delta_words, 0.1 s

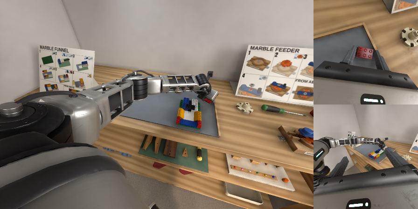R 380 103 15, -60 10 79, 80 -1 60, 110. L 301 406 541, 52 73 44, 64 0 -77, 53. Base. Head 43 40. Camera 1237, 0 64 76, 100 0 0

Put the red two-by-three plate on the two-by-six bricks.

R right 0 L down 4 near 1 tipaway 0 B500500500 E499500
